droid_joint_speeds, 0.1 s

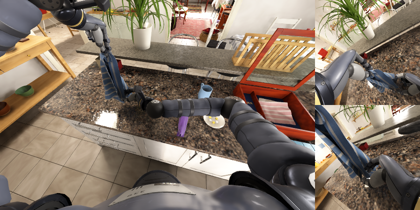R joints 64 22 -87 114 0 -58 148, 517 129 143, 23 88 -41, 97 -25 0, 24, tips 15 28 124, 24 66 125, 6 66 126, -10 40 66, -22 39 60. L joints 102 43 -70 106 70 -88 53, 562 146 354, 13 -2 -99, -98 14 -13, 0, tips 13 -34 125, 23 -46 124, 8 -50 126, -10 -43 56, -22 -42 51. Torso joints 752. Base. Head -6 52. Camera 125 -7 547, 62 -6 -78, -10 -100 0

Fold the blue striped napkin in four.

[0.01, -0.04, 0.01, -0.04, 0.02, 0.00, -0.01, 0.75, 0.000, 0.000, 0.000, 0.000, 0.000, 0.000, 0.000, 0.000, 0.000, 0.000, 0.000, 0.000, 0.000, 0.000, 0.000, 0.00, 0.00, 0.00, 0.00, 0.00, 0.00, 0.00, 1.00, 0.000, 0.000, 0.000, 0.000, 0.000, 0.000, 0.000, 0.000, 0.000, 0.000, 0.000, 0.000, 0.000, 0.000, 0.000, 0.000, 0.000, 0.000, 0.00, 0.00, 0.00]
